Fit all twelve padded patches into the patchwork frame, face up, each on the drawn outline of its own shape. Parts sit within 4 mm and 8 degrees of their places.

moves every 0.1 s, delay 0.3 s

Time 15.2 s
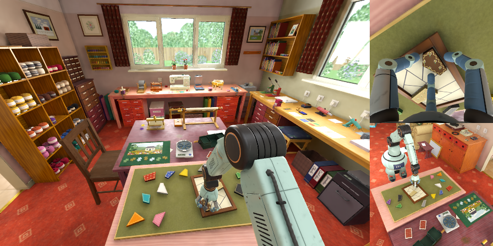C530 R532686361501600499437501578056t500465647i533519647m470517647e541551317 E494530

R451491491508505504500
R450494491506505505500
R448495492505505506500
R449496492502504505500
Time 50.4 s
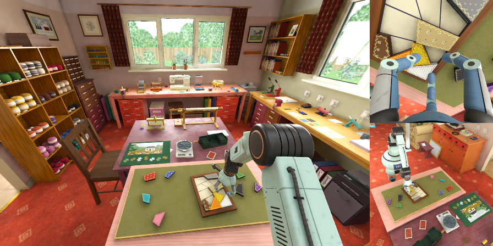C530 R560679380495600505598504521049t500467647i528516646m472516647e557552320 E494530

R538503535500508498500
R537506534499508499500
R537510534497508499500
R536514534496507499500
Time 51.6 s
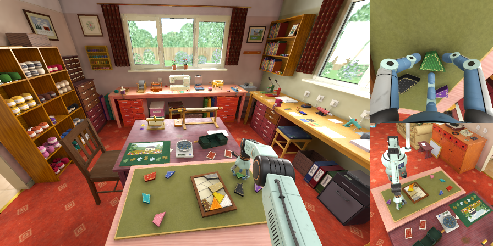C530 R595689412500600501600500496049t500467647i528516646m472516647e576593334 E494530

hold
Rt500506500i492495500m504497500
hold
Rt500506500i496497500m504497500
Rt500505500i497498500m504498500
Rt500501500i499500500m505498500
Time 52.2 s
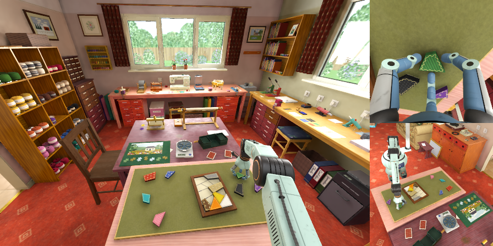C530 R595689413500600501600500496043t500470647i525514647m474515647e576594334 E494530

Rt500503499i497498499m502499499
Rt500505498i495497498m504497498
hold
R499497499500499500500
R498491498501497500500
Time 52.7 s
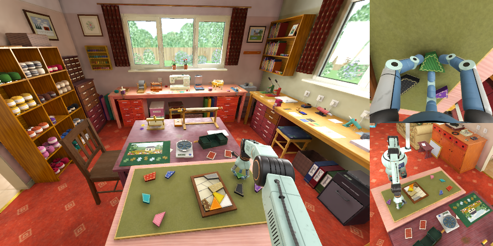C530 R595689413500600501600500496036t500474647i522513647m477514647e576594334 E494530

R497488497503493500500
R495489495504487499500
R494491494505484498500
R493492494506483497500
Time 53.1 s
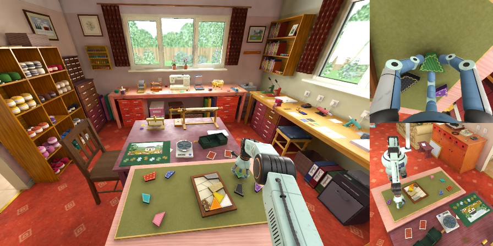C530 R595687412500600502600500500035t500475647i521513647m477513647e575591334 E494530

R493494493506483497500
R493495493505483497500
R493495494505483496500
R493496494505482496500
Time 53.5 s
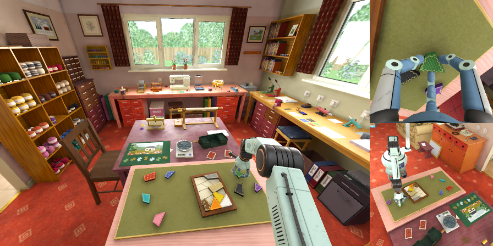C530 R592683410502599511597495524035t500475647i521513647m477513647e573578331 E494530

R493496493504482496500
R493496493504482496500
R493497494504483495500
R493497494503483495500
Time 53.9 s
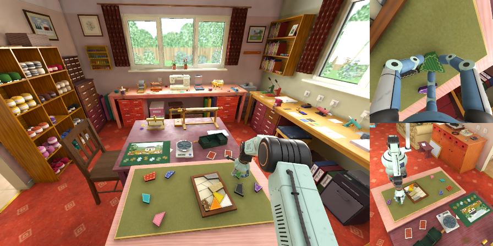C530 R589681407504598519587487548035t500475647i521513647m477513647e571569328 E494530

R493497493502482495500
R493497493502482495500
R493498494502483495500
R493498494502483495500
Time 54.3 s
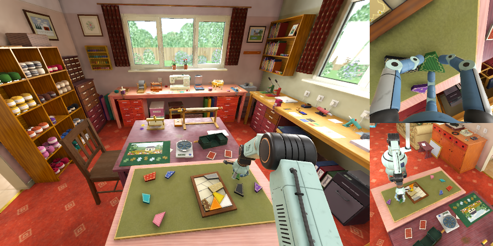C530 R586680404505596526570478568035t500475647i521513647m477513647e569563325 E494530

R492498493501482495500
R492497494501482494500
R493498494501482494500
R493498493500482495500
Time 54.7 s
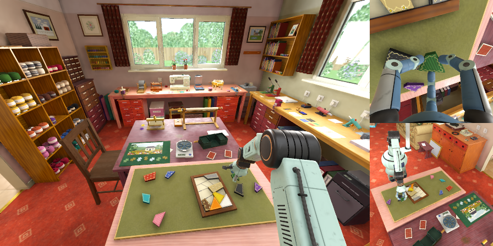C530 R583679402505595530547471583035t500475647i521513647m477513647e568559323 E494530

R493498494499483495500
R493498494499483494500
R493499494499483494500
R493498494499482495500
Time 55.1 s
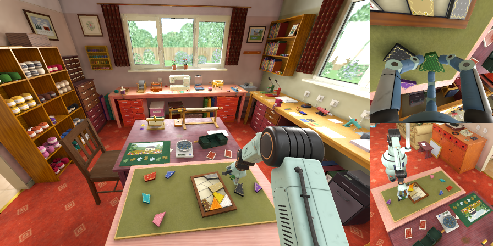C530 R580678399505594532520467592035t500475647i521513647m477513647e566555321 E494530

R492499493499482495500
R492499494499482494500
R493499494499483494500
R493499494499483495500
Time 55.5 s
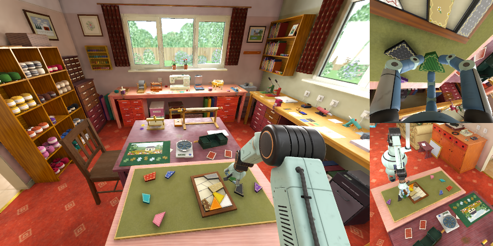C530 R577677396504595532492468594035t500475647i521513647m477513647e564553320 E494530

R493499494499482495500
R493499494498482495500
R493499494498482494500
R493499494498482495500
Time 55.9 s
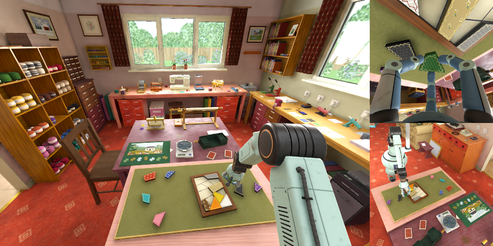C530 R573677394504595532465471589035t500475647i521513647m477513647e563551319 E494530

R493500494497483495500
R493500494497483495500
R493499494496482496500
R493499494496482496500
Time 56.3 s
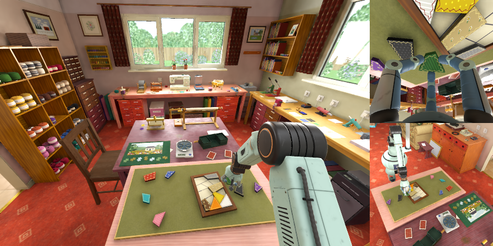C530 R570676391503595530439477576035t500475647i521513647m477513647e561550318 E494530

R493500495496483496500
R492501495495483496500
R492501495494482497500
R493501494494482497500
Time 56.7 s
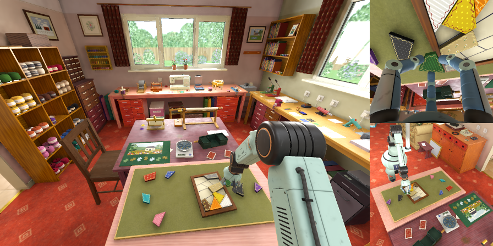C530 R567676388502597526420486558035t500475647i521513647m477513647e560549317 E494530

R494501494495483498500
R494501495494483498500
R493502495493483498500
R493503495493483498500
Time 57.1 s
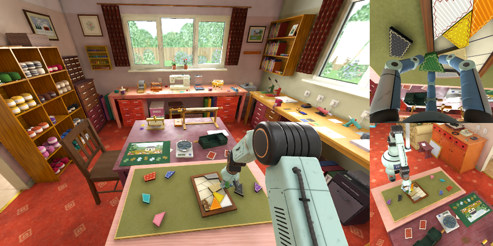C530 R564677386501598519408494538035t500475647i521513647m477513647e558550318 E494530

R493503495493483499500
R493504495493483500500
R495507496494486500500
R497511497496490500500
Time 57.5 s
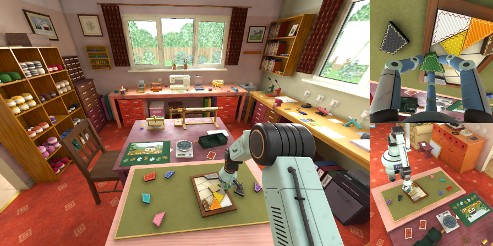C530 R561678383500600508400500510035t500475647i521513647m477513647e557551319 E494530

R498511498498495500500
R499507499
R500503500
hold
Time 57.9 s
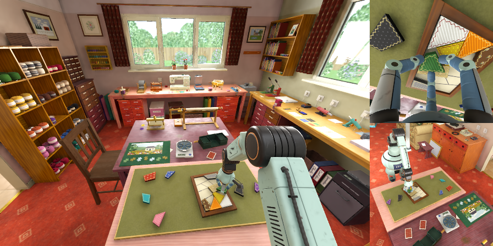C530 R559681381500600501400500491035t500475647i521513647m477513647e556555322 E494530

R500500500
hold
R500500500500499500500
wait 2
R500502500499500500500
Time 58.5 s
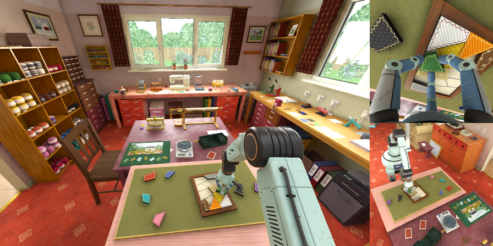C530 R559683381500600500400500491035t500475647i521513647m477513647e556556323 E494530

R500503499499500501500
R500505500499500501500
R500507500
R500506500
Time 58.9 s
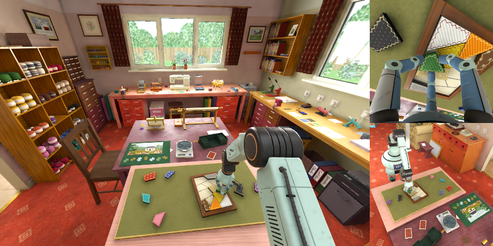C530 R559683381500600500401500490035t500475647i521513647m477513647e556557323 E494530

R500503500
hold
hold
Rt500502499i496497498m503499499
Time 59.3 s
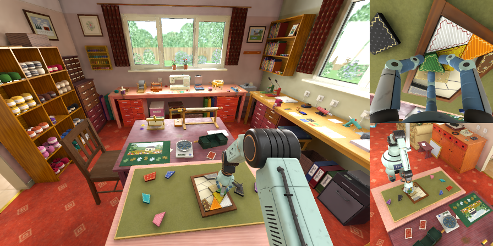C530 R559685381499600499401499490035t500475647i521513647m477513647e556558324 E494530

Rt500501500i499499500m501500500
Rt500499500i501501500m499501500
Rt500497500i503502500m497502500
Rt500495500i504503500m495503500
Rt500487500i511506500m488507500
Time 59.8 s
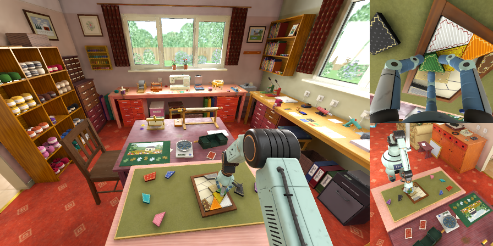C530 R559685381499600499401499490036t500474647i522512647m477514647e556558324 E494530

Rt500490500
Rm491505500
Rm494503500
hold
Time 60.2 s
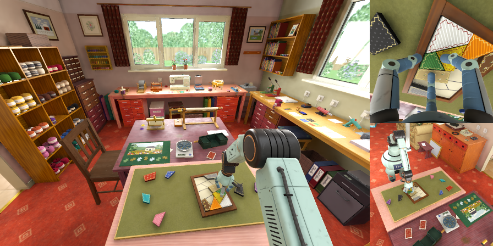C530 R559685381499600499401499490049t500467647i527516647m471517647e556558324 E494530

hold
R502494500501500500500
R506488501503500500500m499500500
R517487502507501499500m504498500
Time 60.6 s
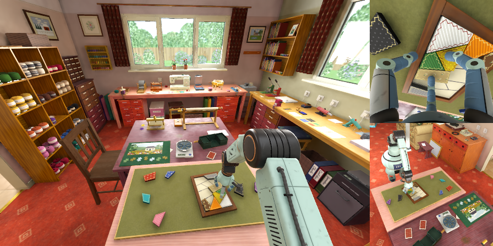C530 R559685381499600499401499490064t500461647i534519647m463522646e556558324 E494530

R529489503510501498500
R537496505508502498500m504498500
R542502507503502499500
R540510507495502500500
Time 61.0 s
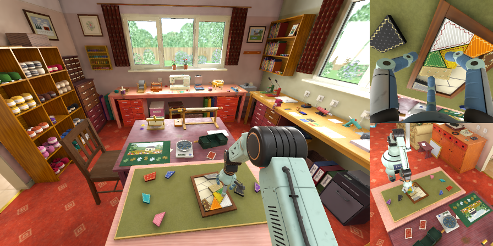C530 R562681381499600504400500490065t500461647i534519647m462522647e558554321 E494530

R536515506491502501500
R523519504492502501500
R511518502496501500500
R503511501
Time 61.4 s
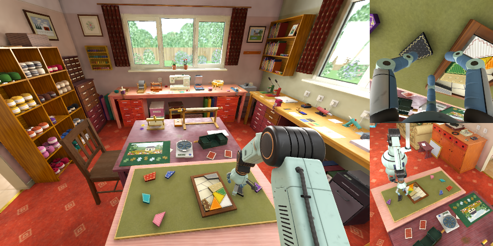C530 R579682384501600508400501493062t500461647i534519647m466520647e567556322 E494530

R500506500
R499502500500500500500
R500501500
R500500500
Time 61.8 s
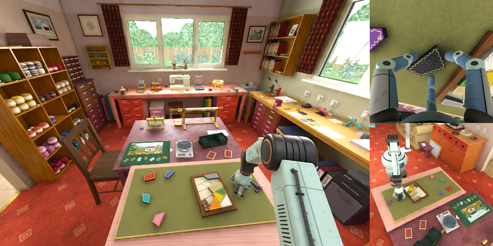C530 R586689385500600501400500495062t500461647i534519647m466520647e571565326 E494530

hold
Rt500506500i495497500m505497500
Rm509495500
Rt500506500i495497500m504498500
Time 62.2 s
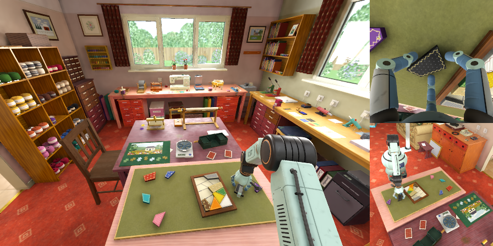C530 R586689385500600500400500495062t500461647i534519647m466520647e571565326 E494530

Rt500505500i495497500m504498500
Rt500503499i497499499m502498499
Rt500504498i496498498m505497498
R499499500
